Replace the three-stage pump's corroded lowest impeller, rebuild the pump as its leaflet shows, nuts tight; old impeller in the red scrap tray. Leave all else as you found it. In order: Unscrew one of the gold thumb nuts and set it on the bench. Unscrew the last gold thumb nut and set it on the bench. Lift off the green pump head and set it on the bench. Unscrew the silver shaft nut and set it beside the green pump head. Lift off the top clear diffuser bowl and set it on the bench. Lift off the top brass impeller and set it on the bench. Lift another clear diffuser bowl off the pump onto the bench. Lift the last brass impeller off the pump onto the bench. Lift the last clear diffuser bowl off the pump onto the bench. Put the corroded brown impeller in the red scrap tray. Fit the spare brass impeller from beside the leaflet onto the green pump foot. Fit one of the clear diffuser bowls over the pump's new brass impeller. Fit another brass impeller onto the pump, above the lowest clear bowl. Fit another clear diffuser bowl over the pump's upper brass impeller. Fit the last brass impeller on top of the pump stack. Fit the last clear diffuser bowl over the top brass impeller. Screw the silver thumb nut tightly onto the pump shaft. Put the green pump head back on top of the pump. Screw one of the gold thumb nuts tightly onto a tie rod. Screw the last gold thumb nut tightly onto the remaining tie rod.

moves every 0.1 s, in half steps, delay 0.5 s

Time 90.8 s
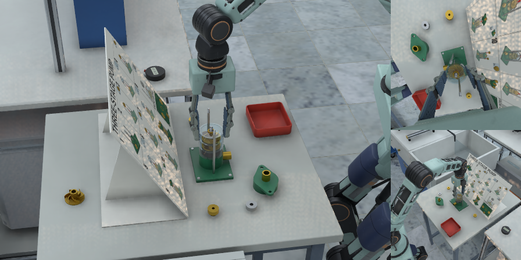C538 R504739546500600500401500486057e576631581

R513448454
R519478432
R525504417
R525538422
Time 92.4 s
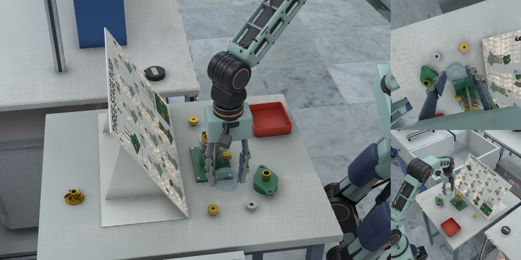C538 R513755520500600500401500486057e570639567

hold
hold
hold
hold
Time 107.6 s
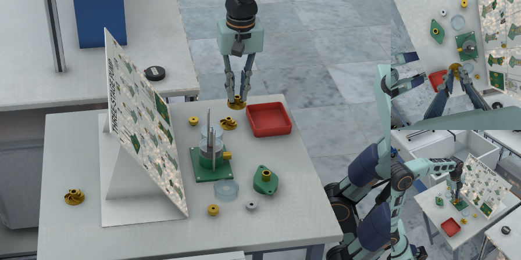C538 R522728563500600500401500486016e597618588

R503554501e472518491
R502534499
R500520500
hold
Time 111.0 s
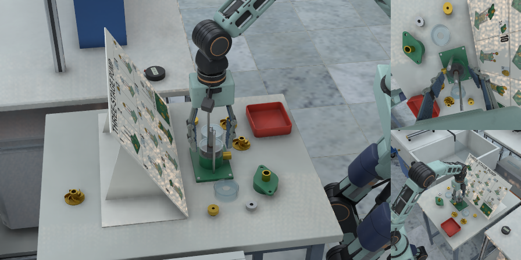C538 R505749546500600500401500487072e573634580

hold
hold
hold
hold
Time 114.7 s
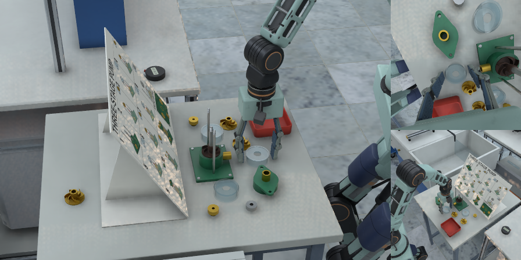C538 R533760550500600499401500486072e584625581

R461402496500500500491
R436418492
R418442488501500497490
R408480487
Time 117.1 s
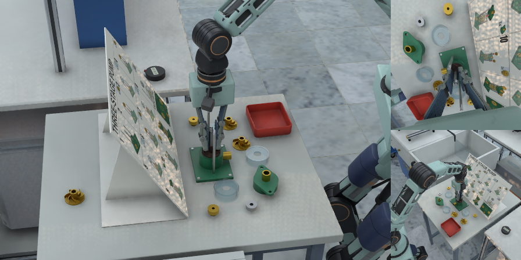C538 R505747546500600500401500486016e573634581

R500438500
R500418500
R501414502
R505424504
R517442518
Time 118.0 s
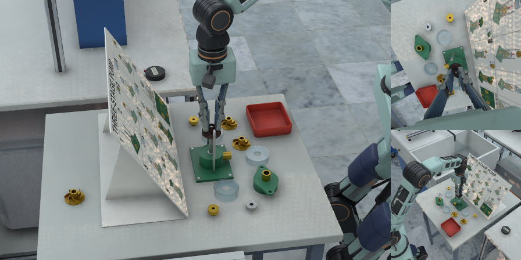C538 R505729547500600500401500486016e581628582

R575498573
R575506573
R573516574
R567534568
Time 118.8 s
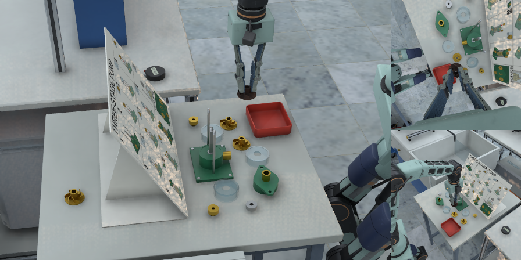C538 R530721572499600499401499486016e611614589

R508560507
R504540503
R503524501
R500510500
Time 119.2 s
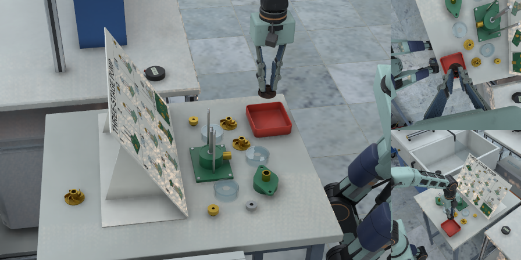C538 R542734584500600499401500486016e613613590

hold
R499500498
hold
R500502500
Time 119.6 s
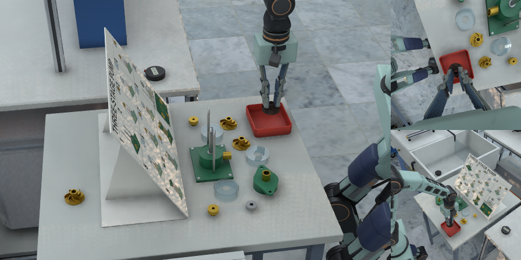C538 R544746586500600500401500486016e606615592

R500512500
R500526500
R500536500
R500538500
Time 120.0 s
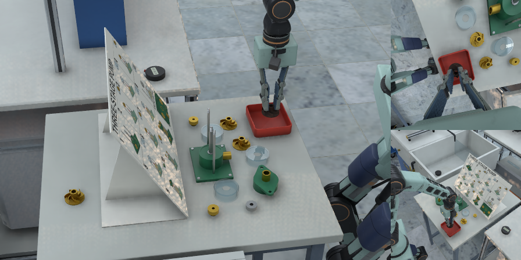C538 R544747585500600500401500486016e606615592

R500528500
R500516500
R502508499
R500504500500500500513
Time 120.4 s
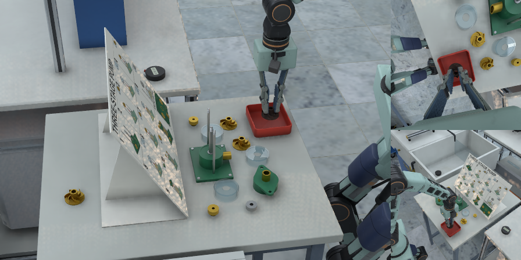C538 R544751585500600500401500486016e602617593

hold
hold
hold
hold
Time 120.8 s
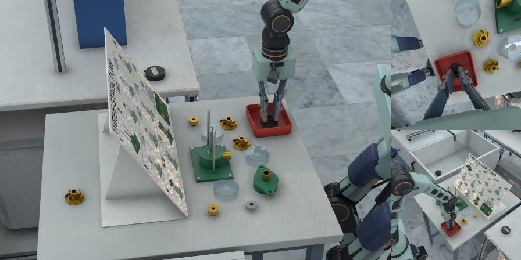C538 R544756585500600500401500486016e598618593

R500500500
hold
hold
R500484500
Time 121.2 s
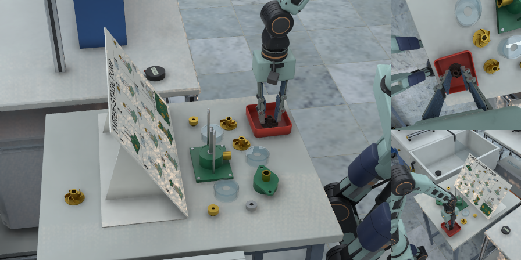C538 R544757585500600500401500486029e598618593

R500464500
R496438497499496503500
R486418496499490503500
R472410486498480505500
R453414478499470510500
R440422470500464512500
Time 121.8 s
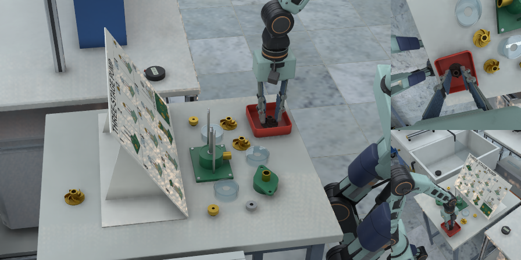C538 R544755585500600500401500486029e601617593

R430428466500464512500
R421436461500464512500
R419444461501464511500
R415450458502464512500
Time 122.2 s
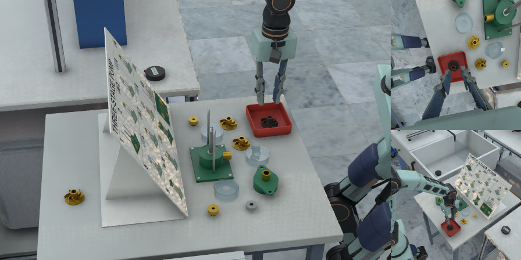C538 R539737583496600499403496475029e613613590

R412452457502466512500
R412454457503466514500
R412456457503466514500
R413456455503464514500
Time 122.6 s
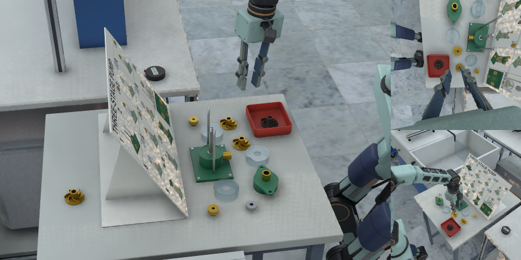C538 R524721576488599497414488450029e610614590

R412458457504466516500
R412456457504466516500
R412454457507466517503
R412456457507466517500
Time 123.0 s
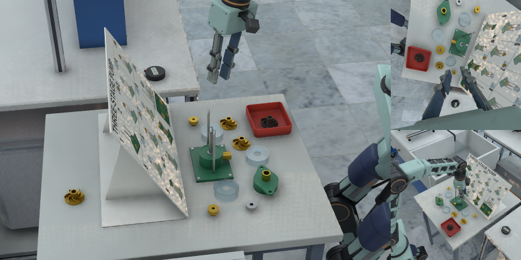C538 R505711566480598495432483429029e599617591

R414456456507468517500
R412456457507468517500
R418460459509470516500
R428464465508474514500
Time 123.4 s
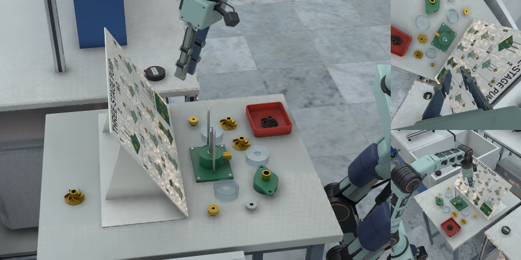C538 R486701557472596493455480413029e587624590

R443472472507480512500
R462480482505486509500
R477488488501492506500
R488494495
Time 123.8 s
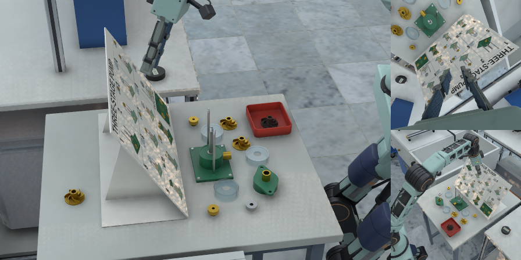C538 R467691548463593491480482404032e573634585

hold
hold
hold
B502502500
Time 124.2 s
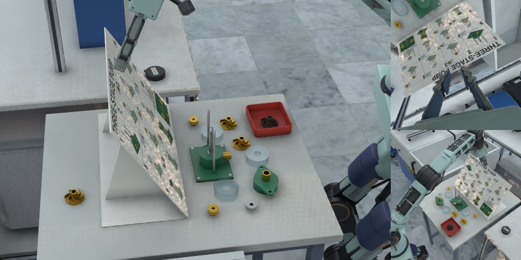C538 R456686542459591490495486401032e565642580

B508507500
B516515500
R498504497502500499500 B524522499
B530528499
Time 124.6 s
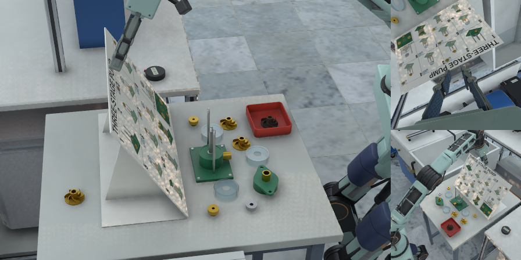C538 R455685542458590489496486401032e565642580

B534531499
B534532499
B533530499
B529527500
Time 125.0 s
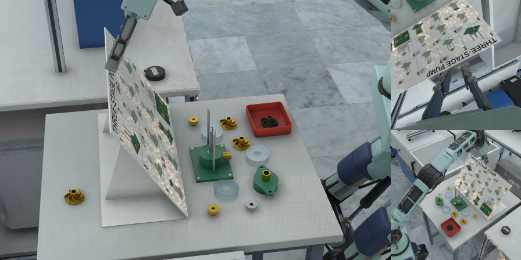C538 R450685538458590489496486401032e559642575

B524522500
R501498502 B517516499
B509508499
hold
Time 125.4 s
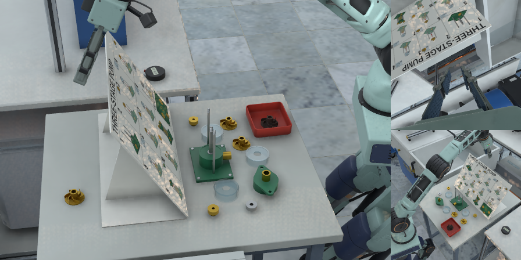C538 R434686526458590490495487401032e542642563

hold
hold
hold
hold
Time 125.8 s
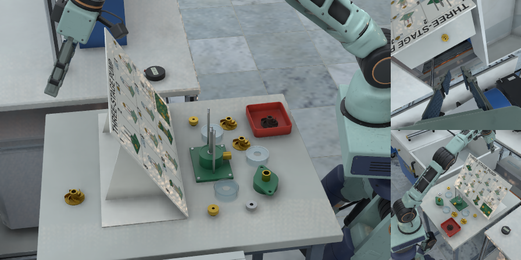C538 R424686519458590490495487401032e534642556

hold
R497518499502496499500
R494540497504490495500
R491566496506490490500
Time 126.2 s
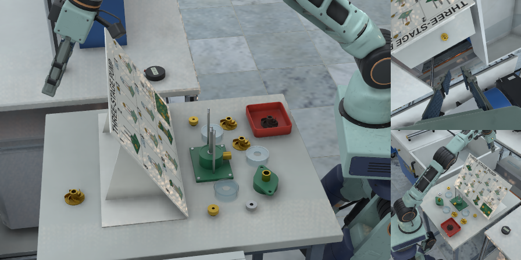C538 R424685519458590490495487401032e534642556

R488582495507492487500
R488592495507492487500
R488594495507492487500
R493594495506492490500
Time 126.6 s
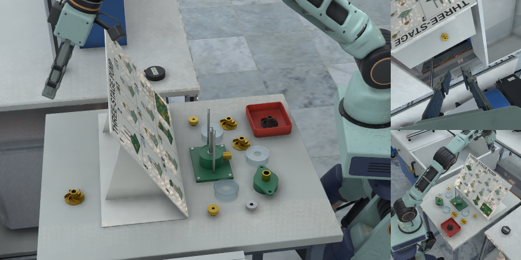C538 R423689519460591490498488401032e532644556

R495594496506492490500
R498592497504494491500
R502594495504496491500
R510592497503498489500
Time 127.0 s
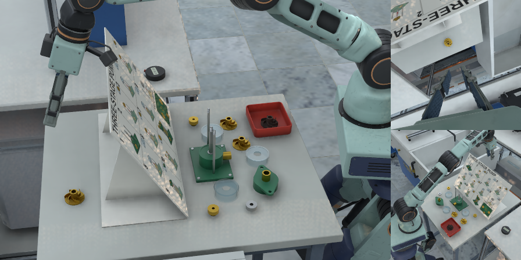C538 R421708518469595492504493400032e524655552

R513588499503498489500
R514576501503500489500
R514564501501500490500
R510544501502500495500
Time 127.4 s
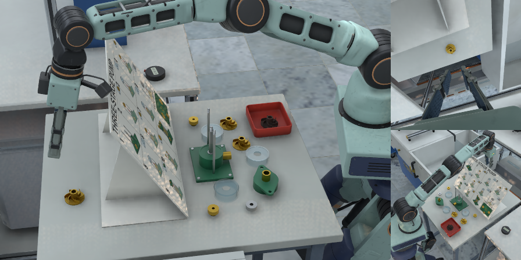C538 R421729517477597494508496400032e520666550

R504526503501500497500
R502512499
hold
hold
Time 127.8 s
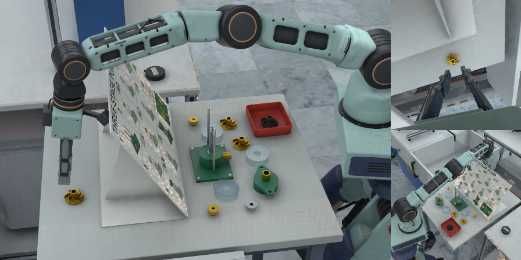C538 R424747517485599496509497400032e517674549

hold
R501510502502500499500
R504522503501502497500
R506528503500502496500
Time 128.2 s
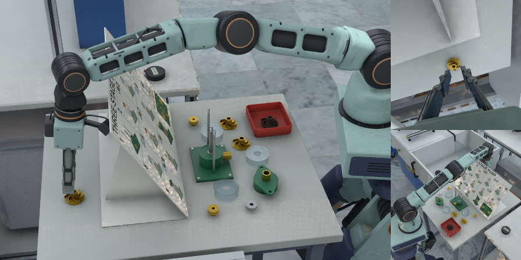C538 R424751517487599496509498400032e516675549

R506526503502500495500
R505520502
R504514500
hold
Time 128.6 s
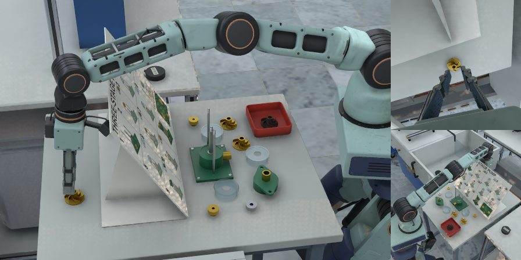C538 R424753517487599497508498400032e516676549

hold
hold
R500500500500500500475
hold
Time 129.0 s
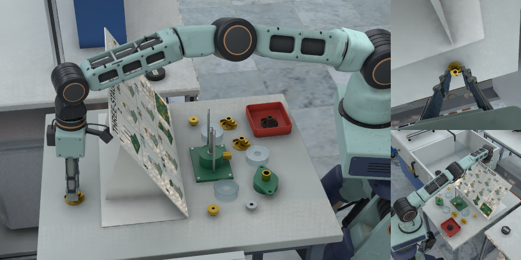C538 R426757517490599498508499400032e515679549

hold
hold
hold
hold
hold
